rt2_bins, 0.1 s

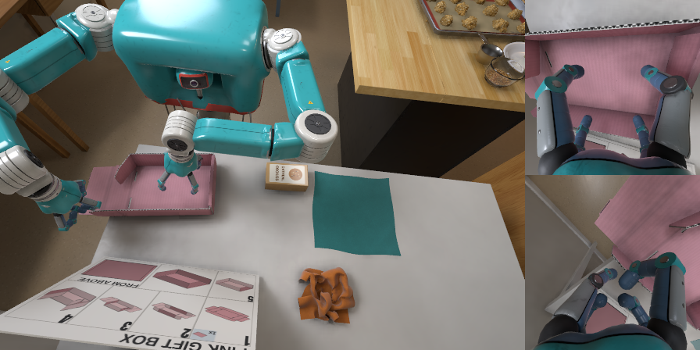R 560 -190 850, 0 0 -100, -12 99 0, 6, tips 0 0 123, 19 0 91, 0 20 91, -19 0 91. L 422 25 836, 4 -22 -97, -78 60 -17, 100, tips 0 57 123, 57 0 123, 0 -57 123, -57 0 123. Base. Camera 726 267 1488, -47 -1 -88, -12 99 5

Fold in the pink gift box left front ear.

0 128 128 128 128 128 128 243 128 128 128 128 128 128 128 128 128 128 128 128 128 128 122 123 128 129 51 128 128 128 128 128 128 128 128 128 128 128 128 128 128 128
